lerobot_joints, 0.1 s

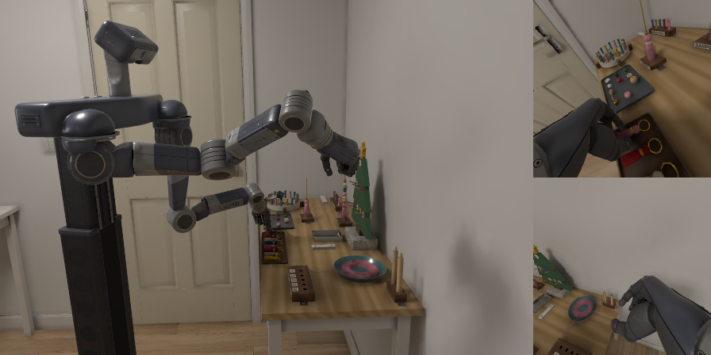R joints -26 88 58 58 -21 -98 -15, 653 -44 437, -14 55 -82, 97 25 1, 14, tips 15 26 124, 15 67 126, 7 43 75, -10 41 66, -22 39 59. L joints 80 7 -36 89 -25 -67 69, 321 562 27, 20 5 -98, 24 -97 -1, 4, tips 15 -33 124, 16 -60 125, 6 -44 69, -10 -40 61, -20 -39 55. Torso joints 664. Base. Camera 720 -1040 664, -24 94 -24, 97 24 -2
{"right_j1.pos": -26.1, "right_j2.pos": 87.8, "right_j3.pos": 57.7, "right_j4.pos": 58.4, "right_j5.pos": -20.9, "right_j6.pos": -98.3, "right_j7.pos": -14.7, "right_grip.pos": 15, "right_thumb_x.pos": 15.4, "right_thumb_y.pos": 26.0, "right_thumb_z.pos": 124.5, "right_index_x.pos": 15.3, "right_index_y.pos": 67.5, "right_index_z.pos": 125.6, "right_middle_x.pos": 6.7, "right_middle_y.pos": 43.5, "right_middle_z.pos": 74.6, "right_ring_x.pos": -9.8, "right_ring_y.pos": 40.7, "right_ring_z.pos": 65.8, "right_little_x.pos": -21.5, "right_little_y.pos": 39.4, "right_little_z.pos": 59.5, "left_j1.pos": 79.6, "left_j2.pos": 7.1, "left_j3.pos": -36.1, "left_j4.pos": 88.7, "left_j5.pos": -24.6, "left_j6.pos": -67.4, "left_j7.pos": 69.1, "left_grip.pos": 4, "left_thumb_x.pos": 15.2, "left_thumb_y.pos": -33.4, "left_thumb_z.pos": 124.0, "left_index_x.pos": 15.6, "left_index_y.pos": -60.3, "left_index_z.pos": 125.0, "left_middle_x.pos": 6.1, "left_middle_y.pos": -44.0, "left_middle_z.pos": 69.1, "left_ring_x.pos": -9.6, "left_ring_y.pos": -39.9, "left_ring_z.pos": 60.9, "left_little_x.pos": -20.4, "left_little_y.pos": -39.0, "left_little_z.pos": 54.6, "t1.pos": 664.1, "forward.pos": 0.0, "left.pos": 0.0, "turn_left.pos": 0.0}

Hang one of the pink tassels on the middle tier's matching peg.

{"right_j1.pos": -26.2, "right_j2.pos": 87.8, "right_j3.pos": 57.7, "right_j4.pos": 58.5, "right_j5.pos": -20.9, "right_j6.pos": -98.4, "right_j7.pos": -14.7, "right_grip.pos": 15, "right_thumb_x.pos": 15.4, "right_thumb_y.pos": 25.6, "right_thumb_z.pos": 124.5, "right_index_x.pos": 14.7, "right_index_y.pos": 67.9, "right_index_z.pos": 125.5, "right_middle_x.pos": 6.6, "right_middle_y.pos": 43.6, "right_middle_z.pos": 74.8, "right_ring_x.pos": -9.8, "right_ring_y.pos": 40.7, "right_ring_z.pos": 65.9, "right_little_x.pos": -21.3, "right_little_y.pos": 39.4, "right_little_z.pos": 59.5, "left_j1.pos": 81.4, "left_j2.pos": 6.0, "left_j3.pos": -34.1, "left_j4.pos": 93.3, "left_j5.pos": -22.6, "left_j6.pos": -64.6, "left_j7.pos": 66.5, "left_grip.pos": 0, "left_thumb_x.pos": 16.1, "left_thumb_y.pos": -42.7, "left_thumb_z.pos": 121.1, "left_index_x.pos": 17.0, "left_index_y.pos": -52.1, "left_index_z.pos": 122.2, "left_middle_x.pos": 6.1, "left_middle_y.pos": -43.9, "left_middle_z.pos": 67.0, "left_ring_x.pos": -9.6, "left_ring_y.pos": -40.0, "left_ring_z.pos": 58.6, "left_little_x.pos": -20.4, "left_little_y.pos": -39.0, "left_little_z.pos": 52.9, "t1.pos": 664.1, "forward.pos": 0.0, "left.pos": 0.0, "turn_left.pos": 0.0}
